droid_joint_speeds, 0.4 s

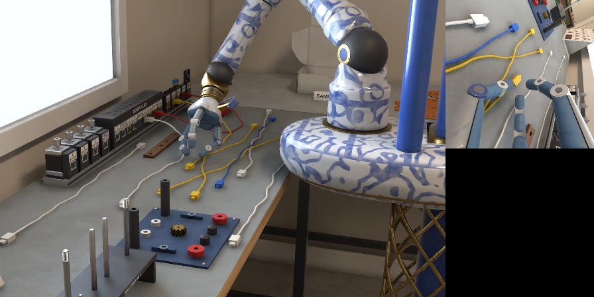R joints 48 54 34 117 -145 -43 97, 436 78 41, 1 82 -57, 86 28 41, 26, tips 0 -21 146, 18 10 146, -18 11 147. Torso joints 584. Base. Camera -40 1513 527, 26 -92 -31, -96 -28 2

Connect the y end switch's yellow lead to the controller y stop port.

[0.00, 0.01, 0.02, 0.03, 0.03, 0.05, -0.01, 0.82, 0.000, 0.000, 0.000, 0.000, 0.000, 0.000, 0.000, 0.000, 0.000, 0.000, 0.000, 0.000, 0.000]
